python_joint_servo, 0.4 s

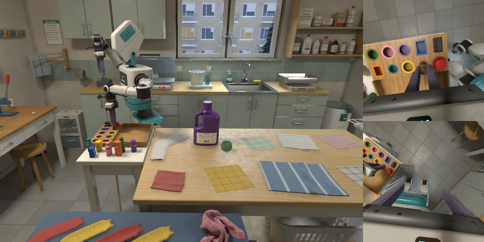R joints 149 27 -100 101 -35 98 -107, 293 -84 386, 0 0 -100, 0 -100 0, 128. L joints 93 71 -94 136 -91 88 34, 316 265 76, 0 0 -100, -50 -86 0, 20. Torso joints 376. Base. Camera 620 1790 681, -46 -81 -37, -87 49 0
right.servo_j([2.608, 0.467, -1.743, 1.758, -0.611, 1.717, -1.860])
right.gripper.move(0.128)
left.servo_j([1.617, 1.239, -1.647, 2.368, -1.584, 1.538, 0.600])
left.gripper.move(0.020)
torso.move(0.376)
base.move(0.000, 0.000, 0.000)

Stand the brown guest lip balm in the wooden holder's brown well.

left.servo_j([1.593, 1.240, -1.660, 2.369, -1.616, 1.519, 0.601])
left.gripper.move(0.018)
